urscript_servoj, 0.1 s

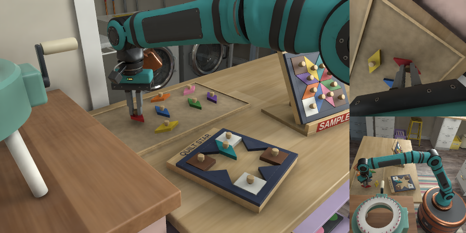R joints -16 29 72 0 79 52, 906 246 51, 0 0 -100, 59 81 0, 14. Base. Camera 185 498 418, 78 -41 -46, -48 -88 -3
servoj([-0.2844, 0.5081, 1.2550, -0.0059, 1.3713, 0.9162])
rq_move(223)
set_base([0.000, 0.000, 0.0000])

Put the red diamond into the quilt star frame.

servoj([-0.2778, 0.4304, 1.3209, -0.0185, 1.3893, 1.0716])
rq_move(254)
set_base([0.000, 0.000, -0.0001])
